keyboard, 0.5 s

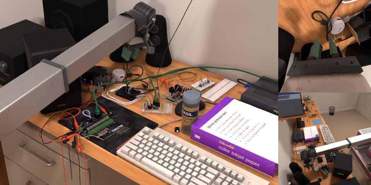R -33 829 1576, -29 95 7, -70 -16 -69, 26. Camera 1661, 0 53 84, 100 -1 0

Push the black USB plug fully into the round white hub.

> a7 r1 s3 k2 e23 j2 z3
